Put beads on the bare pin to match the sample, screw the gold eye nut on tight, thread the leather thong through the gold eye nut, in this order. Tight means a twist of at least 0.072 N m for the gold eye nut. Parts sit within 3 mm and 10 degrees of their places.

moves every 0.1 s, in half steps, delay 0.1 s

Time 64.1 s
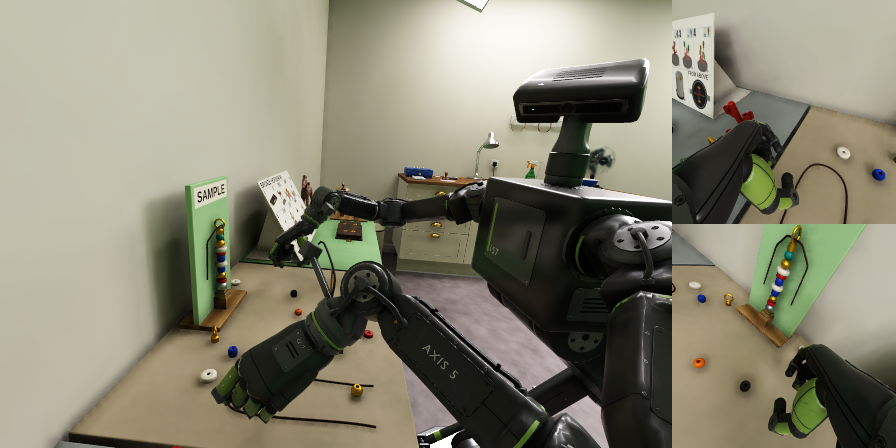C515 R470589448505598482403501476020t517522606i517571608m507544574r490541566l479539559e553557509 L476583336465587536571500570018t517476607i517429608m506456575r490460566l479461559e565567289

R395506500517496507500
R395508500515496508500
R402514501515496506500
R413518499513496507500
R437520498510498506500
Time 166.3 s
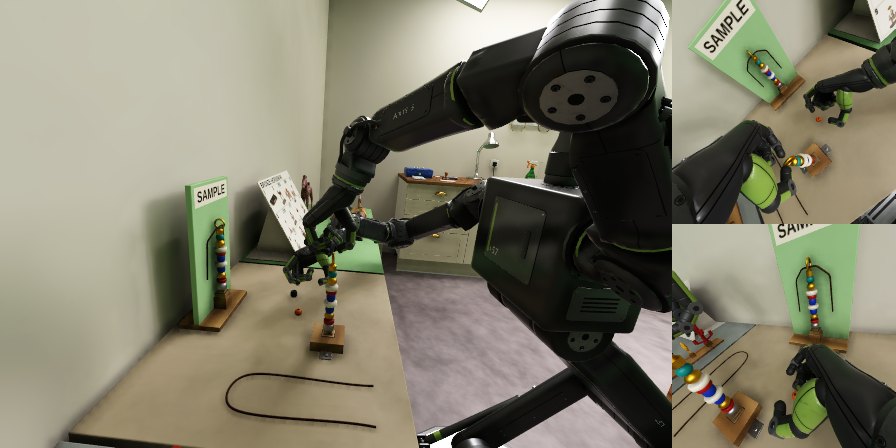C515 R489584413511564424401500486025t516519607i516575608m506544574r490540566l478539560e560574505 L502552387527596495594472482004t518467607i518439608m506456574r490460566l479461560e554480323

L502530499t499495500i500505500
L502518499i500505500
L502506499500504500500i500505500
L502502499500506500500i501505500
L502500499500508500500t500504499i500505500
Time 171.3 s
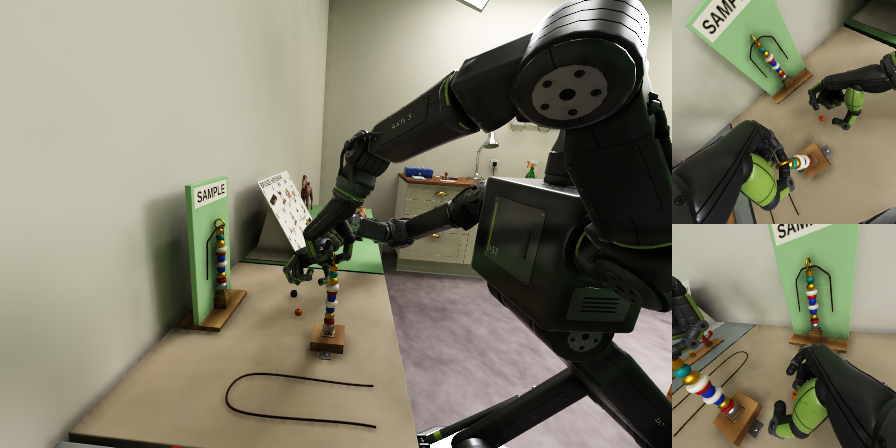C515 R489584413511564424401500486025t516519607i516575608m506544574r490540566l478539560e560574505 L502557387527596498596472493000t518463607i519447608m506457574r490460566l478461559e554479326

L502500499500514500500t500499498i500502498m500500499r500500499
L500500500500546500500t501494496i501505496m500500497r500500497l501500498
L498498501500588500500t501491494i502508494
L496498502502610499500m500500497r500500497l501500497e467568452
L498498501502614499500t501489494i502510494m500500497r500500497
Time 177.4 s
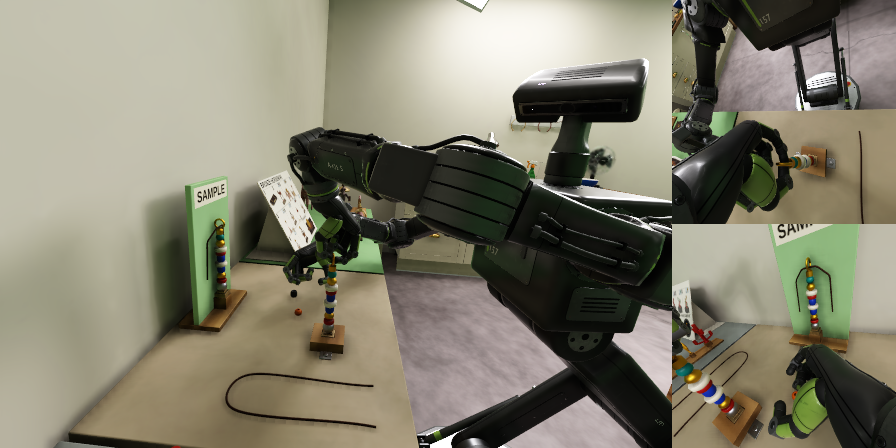C515 R489584413511564424401500486025t516519607i516575608m506544574r490540566l478539560e560574505 L501557389476596487416473453000t517460606i521451606m506456564r490459558l478459552e535510329

L503500496499576498500t501496499i500501499m500501505r500500502l501502502e496504527
L499498498499524498500t501503501i500495501m500500505r501502507l501503504
L497490499498482501500t501508501i499489501m500500505l500501503
L499478498499460503500t501507501m500500506r500500504l500500502
L499472498501436502500t500504500i498492501r500500502l500500502
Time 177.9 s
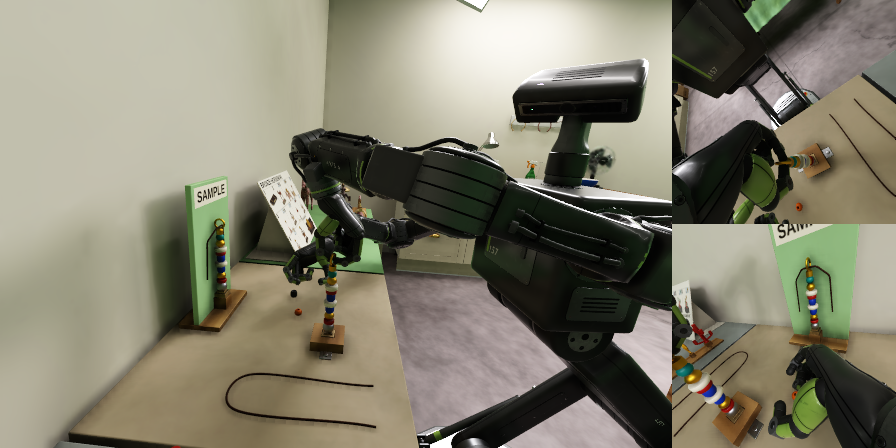C515 R489584413511564424401500486025t516519607i516575608m506544574r490540566l478539560e560574505 L501556389473596499404473497000t517463606i520446607m506456569r491460563l479461555e534511334

L498472496501414502500i499498500r500500502e509478475
L496480497500398500500r500500502l500500502e515474465
L498488496500396500500m500500501
L500494496500394500500l500500502
L500496496501394502500e523476454
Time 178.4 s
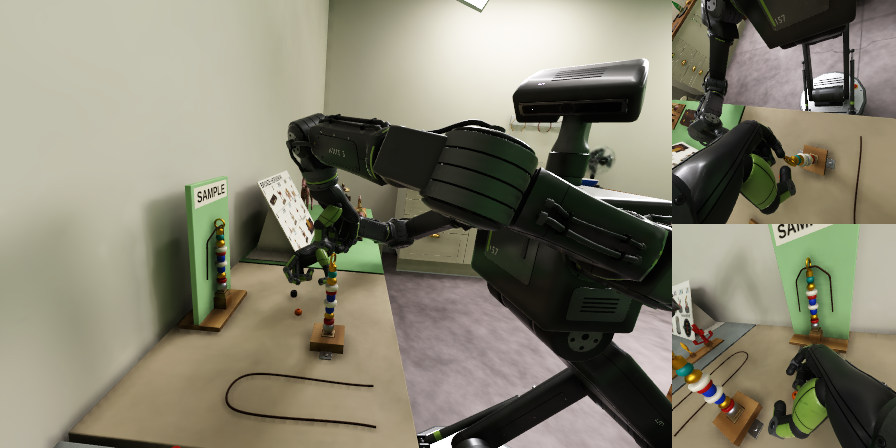C515 R489584413511564424401500486025t516519607i516575608m506544574r490540566l478539560e560574505 L500551388481596480434472430004t517467606i518439608m506456574r490460566l478461558e537506326

L500496496501394502500
L503496496501394502500e530462463
L503500496500394500500
L502502495502394499500e534450486
L503502496503394501500
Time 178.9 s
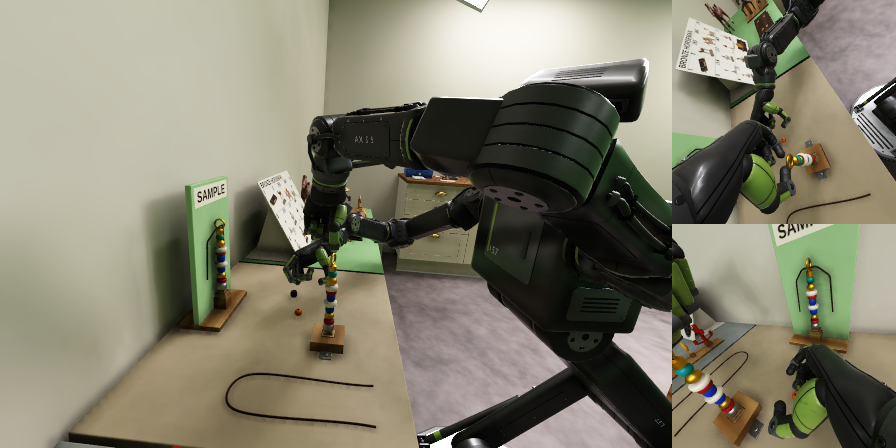C515 R489583413511564424401500486025t516519607i516575608m506544574r490540566l478539560e560574505 L501551387506596472521472406004t517467606i518439608m506456574r490460566l478461559e544497316

L503498496501394502500e537436514
L504496495500394500500
L503496496500394500500e535436543
L504498498500424500500
L502498499500468500500
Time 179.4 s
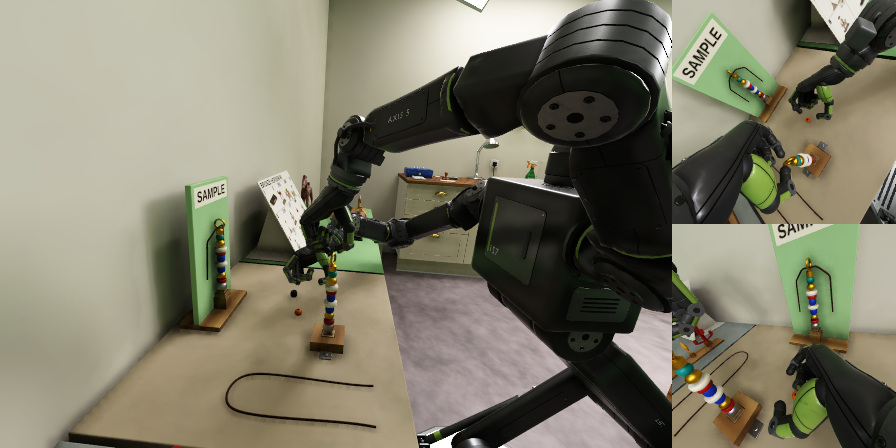C515 R489584413511564424401500486025t516519607i516575608m506544574r490540566l478539560e560574505 L502551387526596490589472465004t517467606i518439608m506456574r490460566l478461559e554481321

L501498497500492500500
L501498497
hold
hold
L504510500
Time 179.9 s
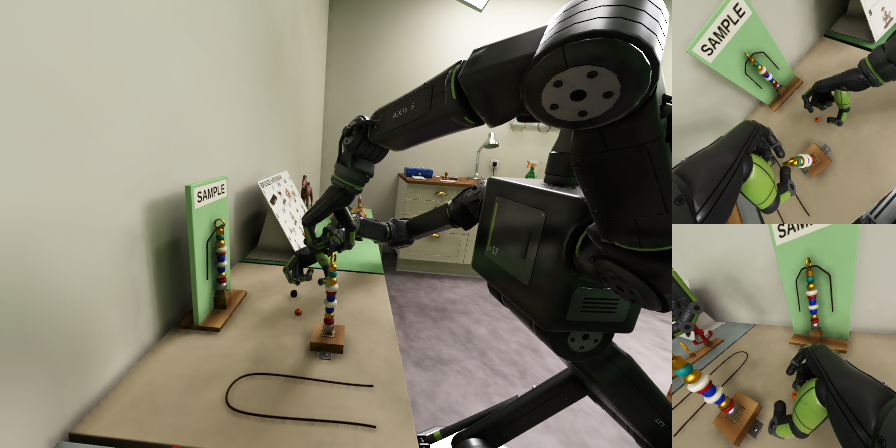C515 R489584413511564424401500486025t516519607i516575608m506544574r490540566l478539560e560574505 L502551387527596494594472479004t517467606i518439608m506456574r490460566l478461559e555479323

L504528500t500498500i500502500
L504532498t500495500i500505500
L502520499t500496500
L502508499500504500500i500505500
L502502499500508500500t500499500i500505500
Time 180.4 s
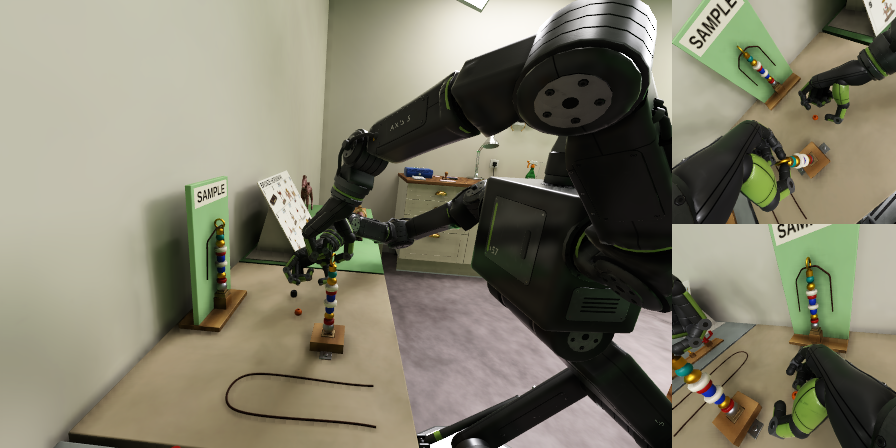C515 R489584413511564424401500486025t516519607i516575608m506544574r490540566l478539560e560574505 L502557387527596494594472478000t517463606i518442608m506456574r490460566l478461559e553480324

L502498499500508500500t500499500i500505500
L502498499501510502500t500502500i500501500
L502498499500540500500t501498497i501503497m500500499r500500499l501500499e490520481
L500498500500580500500t502491495i502508495m500500497r500500497l501500497
L498500501500604500500t501489495i502510495e467566464
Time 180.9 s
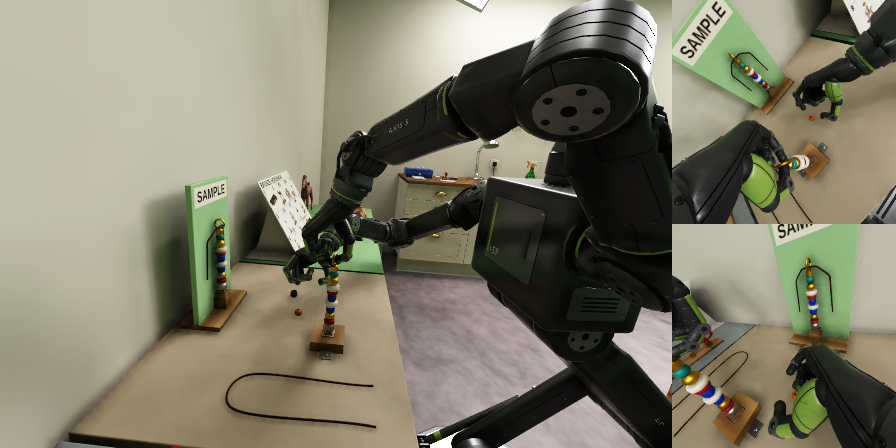C515 R489584413511564424401500486025t516519607i516575608m506544574r490540566l478539560e560574505 L502557387526596489589472464000t517463606i519447607m507456574r490460566l478461559e552483321

L499500503500612500500t501492496i501508496m500500497r500500497
L502500504500614500500t501490495i500508496m500500497r500500497l501499498e463568490
L503500505500614500500t501492496i501506497m500500497l501499498
L505500504500614500500t501490495i501507496m500500497r500500497l500500498e465552524
L506500503499612498500t502490495i502508496m500500497l500500498
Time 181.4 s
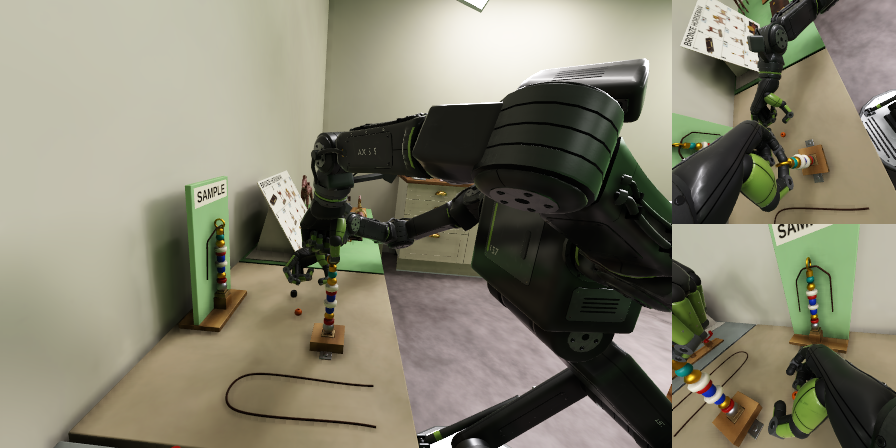C515 R489584413511564424401500486025t516519607i516575608m506544574r490540566l478539560e560574505 L501557388504596473517472405000t517461605i520450606m507456569r491460561l479460555e543500316

L508500502499612498500m500500497r499500497l500500498
L509500500499614498500m500500497l500499498e476530547
L508502498500612500500t502490494i502509495m500500497r500499498e481516549
L508502498500612500500t502489494m500499498l500499499e484514550
L507502496497614499500m500499498r500499499l500499499e487512548
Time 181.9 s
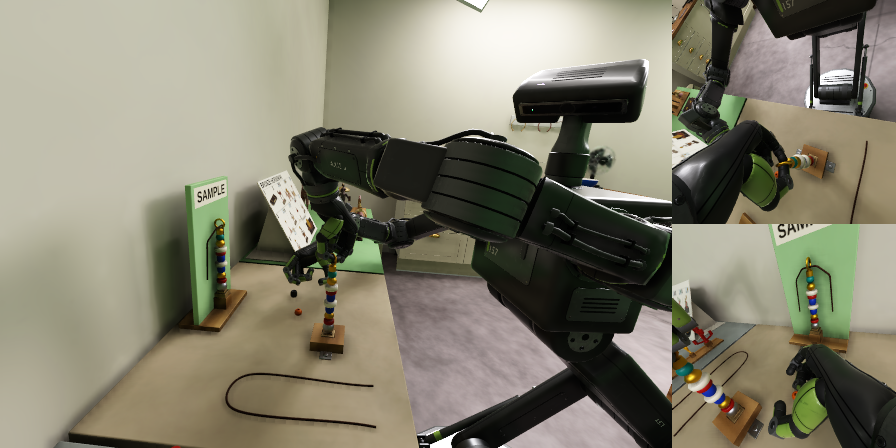C515 R489584413511564424401500486025t516519607i516575608m506544574r490540566l478539560e560574505 L501557388479596483427473437000t517461606i520450606m507456564r490459558l479459552e536509326

L505502497497612499500e492510543
L504500498498574501500t501491495i501506496m500500501r500499500l500500501
L501498497498522501500t501498498i500498499m500502504r500501504
L498490496498484501500t500505501i498491501m500500508r500501507l500501505
L499478498500462500500t500507502i497489502m499501510l501502507
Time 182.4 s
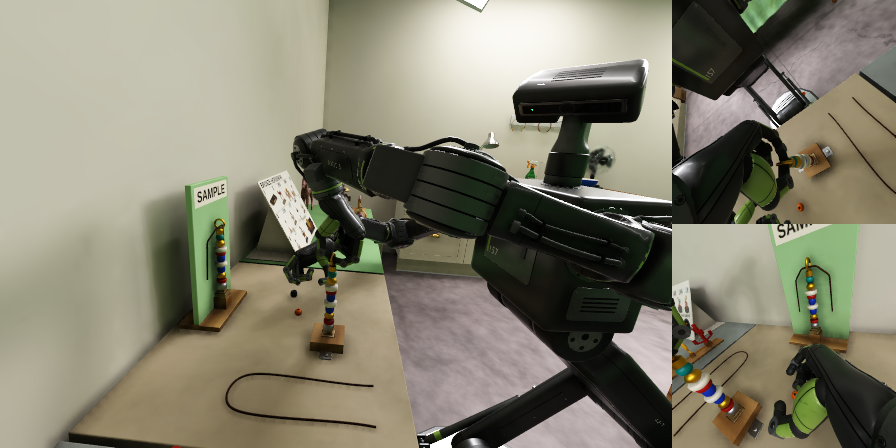C515 R489584413511564424401500486025t516519607i516575608m506544574r490540566l478539560e560574505 L501557389473596501404473501000t518460606i521450606m507456564r490459558l478459552e534511334

L499470498500432500500m499500506r500500504e508482485
L499472498500402500500t500503500m500500502r500500502l501501503e512476471
L496480497498386501500m500500501r500500502l500500502e517478456
L498488496501382502500l500500501e518480449
L498494496501380502500e523474446
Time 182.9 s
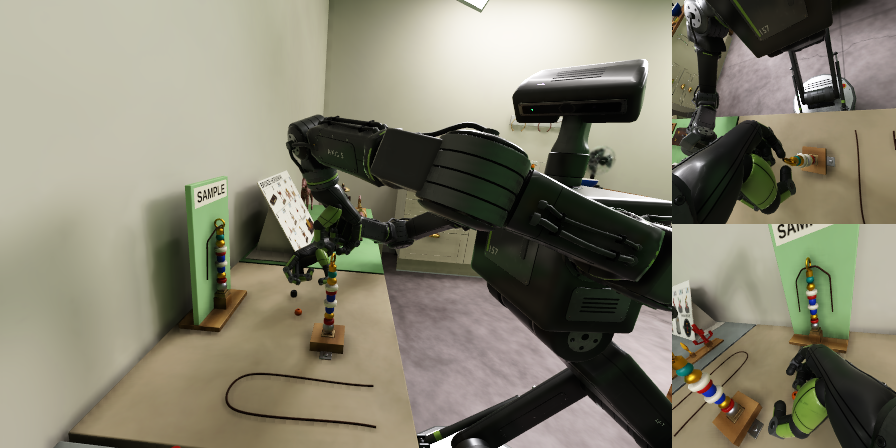C515 R489584413511564424401500486025t516519607i516575608m506544574r490540566l478539560e560574505 L501552388479596482425472440004t518467607i518439608m506456573r490460565l479461559e536506328

L500496496501380502500m500500501
L502496495501380502500e533460457
L502498495502382499500
L503498496502380499500e540442485
L503500496501380502500
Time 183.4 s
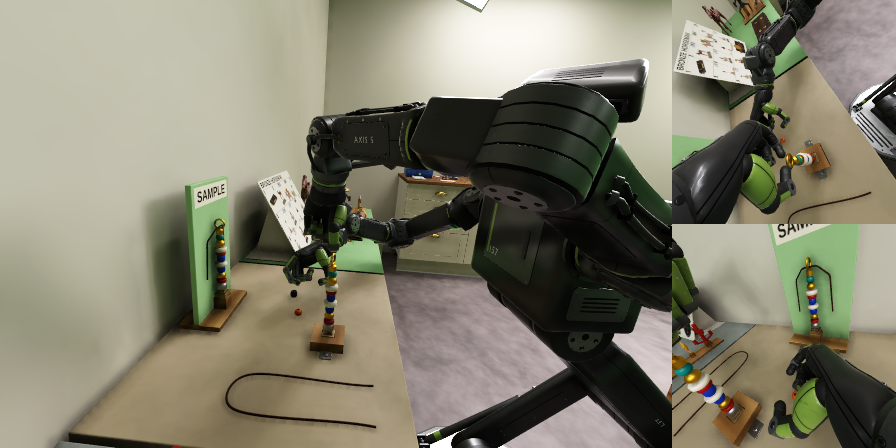C515 R489584413511564424401500486025t516519607i516575608m506544574r490540566l478539560e560574505 L501551387506596473520472406004t518467606i518439608m506457574r490460566l479461560e544497316

L503500496501380502500e543428520
L505500497500382500500
L504498498500416500500
L501498497501462502500
L501498497e505490509
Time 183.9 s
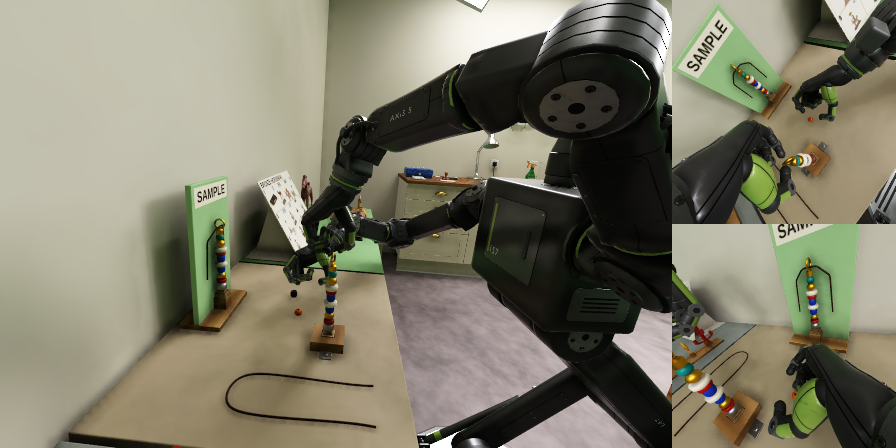C515 R489584413511564424401500486025t516519607i516575608m506544574r490540566l478539560e560574505 L502551387526596490590472467004t518467606i518439608m506457574r490460566l479461560e554481322

Le503494505
hold
hold
L504510498
L504528498t500498500i500503500
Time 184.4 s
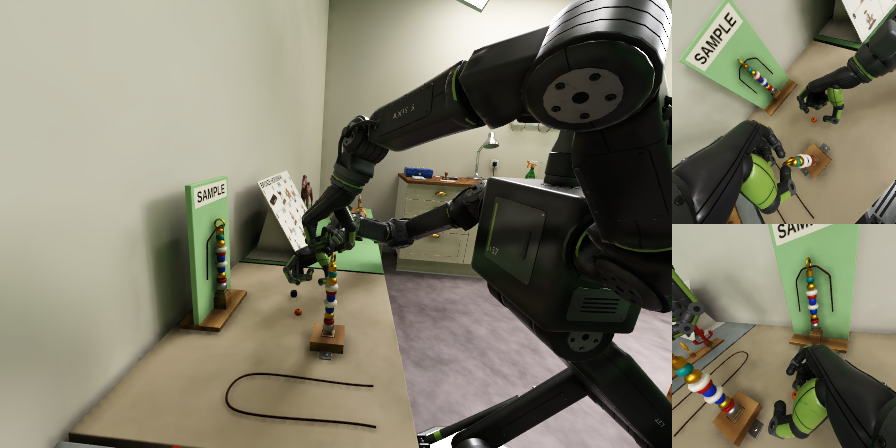C515 R489584413511564424401500486025t516519607i516575608m506544574r490540566l478539560e560574505 L502552387526596492592473470004t518467606i518439608m506457574r490460566l479461560e554480322

L502532499t500495500i500505500
L502520499i500506500
L502508499500502500500i501506500
L502502499500506500500i501506499
L502500499500508500500t500499500
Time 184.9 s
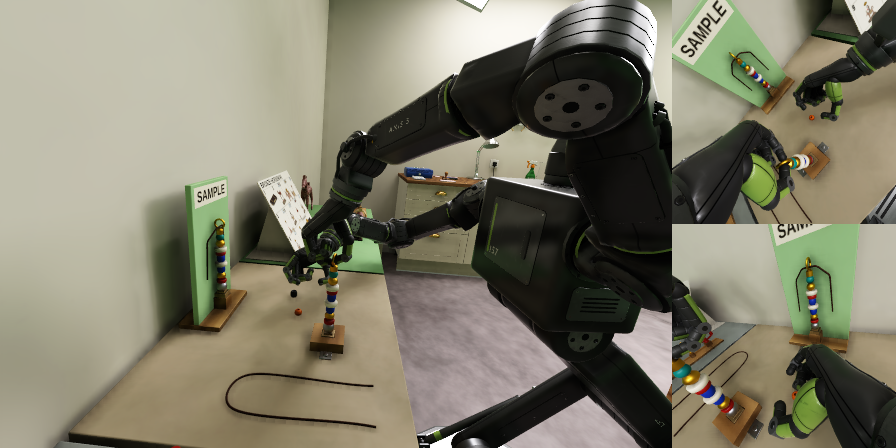C515 R489584413511564424401500486025t516519607i516575608m506544574r490540566l478539560e560574505 L502557387526596491591472469000t518463607i519446608m506457574r490460566l479461560e553481323

L502498499500510500500t500500498i500502498m500500499
L502498499500540500500t501495496i501505497m500500497r500500497l500500498
L501498502500578500500t501491494i502508495l501500497e476548468
L498498501500602500500m500500497r500500497
L499498503500610500500t501489494i502509495m500500497r500500497l501499497e462570480
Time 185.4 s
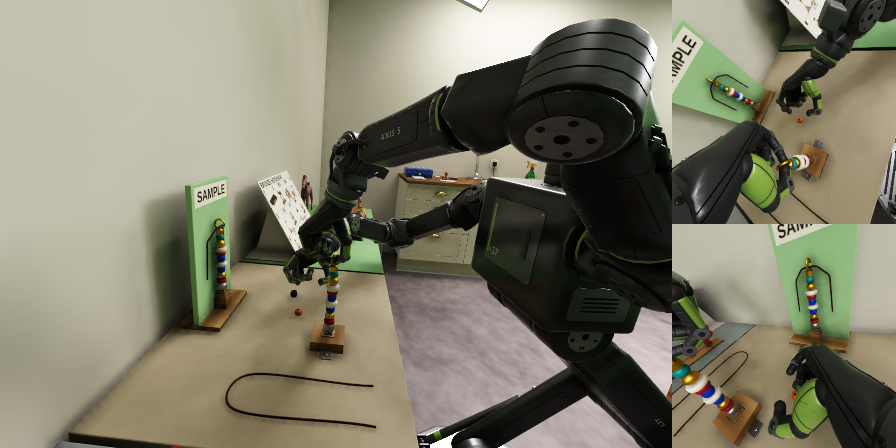C515 R489584413511564424401500486025t516519607i516575608m506544574r490540566l478539560e560574505 L502557387521596481572472436000t518462606i520450606m506457572r490460563l479461557e550487318

L500500504500610500500i502508496m500500497r500500497
L503500505500610500500m500500497r500500497l500500498e465556512
L505500504500610500500t501490495m500500497r500500497l500500498
L506500503500610500500i502509496m500500497l500500498e469542535
L507500501500610500500i502509495m500500497r500499498l500499498
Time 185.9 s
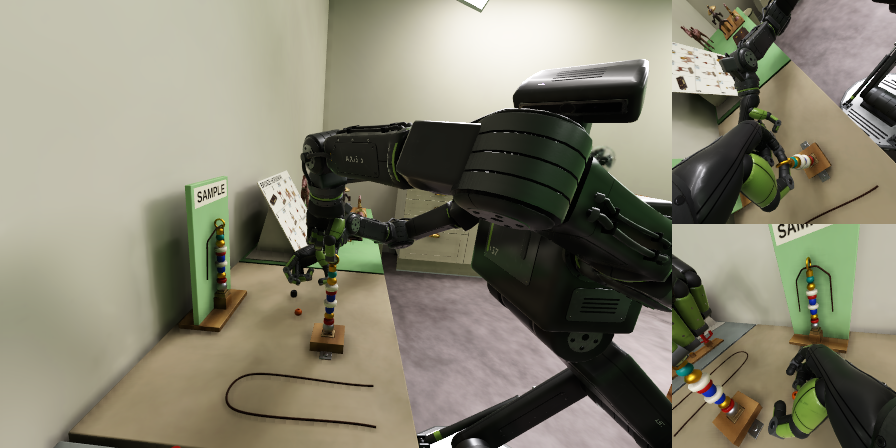C515 R489584413511564424401500486025t516519607i516575608m506544574r490540566l478539560e560574505 L501557388495596473484472405000t518461605i520451606m506456567r490460559l479460554e541503318

L507500501500610500500t501489494m500500497r499499498l500499498e477526546
L508500498499610498500t501488494m500499498
L508500498497610499500m500499498r499499499l500499499e485512552
L507500496498610501500m500499499l500499499e490506544
L504500495498608501500i502509494e492504541
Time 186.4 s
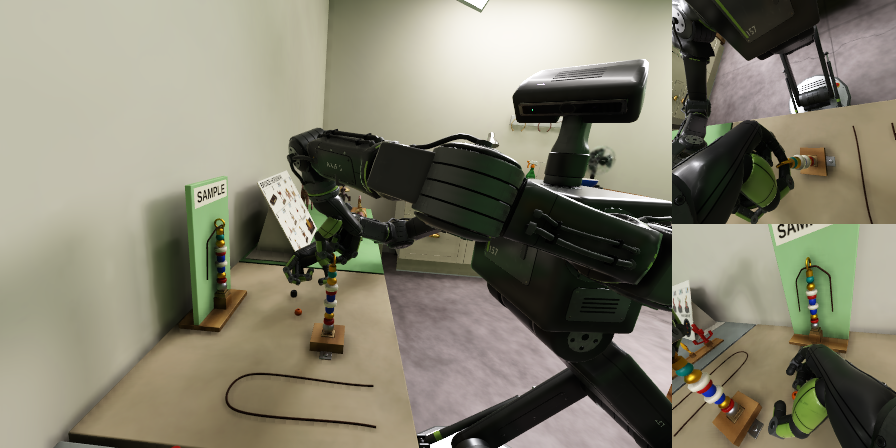C515 R489584413511564424401500486025t516519607i516575608m506544574r490540566l478539560e560574505 L501557389475596490411473464000t518461606i520451607m506456563r490459557l478459552e535510329

L503500496500572500500t501491495i502506496m500500501r500499501l500500501
L499498498500520500500t500498498i500498499m500502504r500500502l501501504
L499490498498482501500t500504501i499490501m500502507r500500505l501502506
L499478498498462501500t499506501i498489501m500501506r500501504l500501503
L499470498501432502500m500500504l500500502e507482483
